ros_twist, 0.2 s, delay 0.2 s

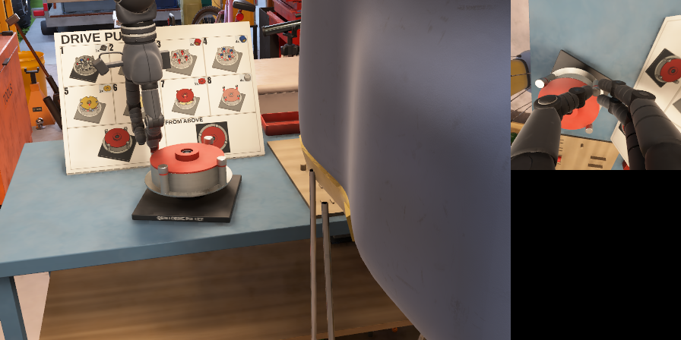R 649 285 121, 0 -1 -100, 100 8 0, 7, tips 0 -16 177, 15 13 178, -15 13 178. Camera -428 410 534, 87 -26 -42, -30 -95 -2

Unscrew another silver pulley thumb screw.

twist: {linear: {x: -0.009, y: -0.001, z: 0.039}, angular: {x: 0.01, y: 0.00, z: -0.46}}
gripper: {position: 0.005}
thumb: {thumb_x: 0.000, thumb_y: 0.000, thumb_z: 0.000}
index: {index_x: 0.000, index_y: 0.000, index_z: 0.000}
middle: {middle_x: 0.000, middle_y: 0.000, middle_z: 0.000}
